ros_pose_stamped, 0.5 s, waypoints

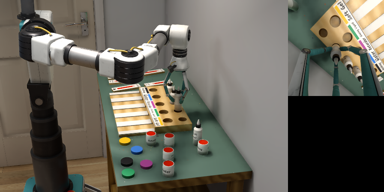R 600 -101 87, 0 0 -100, -41 91 0, 27, tips 0 -20 198, 17 10 198, -17 10 199. Base. Camera 316 -1632 842, 8 90 -43, 100 -9 -1
pose: {position: {x: 0.6002, y: -0.1008, z: 0.0869}, orientation: {x: 0.210, y: -0.978, z: 0.001, w: 0.002}}
gripper: {position: 0.0274}
thumb: {thumb_x: 0.0000, thumb_y: -0.0202, thumb_z: 0.1982}
index: {index_x: 0.0168, index_y: 0.0103, index_z: 0.1984}
middle: {middle_x: -0.0175, middle_y: 0.0104, middle_z: 0.1989}
base: {forward: 0.0000, left: 0.0000, turn_left: 0.000}

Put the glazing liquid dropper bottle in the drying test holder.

pose: {position: {x: 0.5999, y: -0.1014, z: 0.0756}, orientation: {x: 0.210, y: -0.978, z: 0.001, w: 0.002}}
gripper: {position: 0.0124}
thumb: {thumb_x: 0.0000, thumb_y: -0.0078, thumb_z: 0.1944}
index: {index_x: -0.0007, index_y: 0.0019, index_z: 0.1917}
middle: {middle_x: 0.0005, middle_y: -0.0009, middle_z: 0.1916}
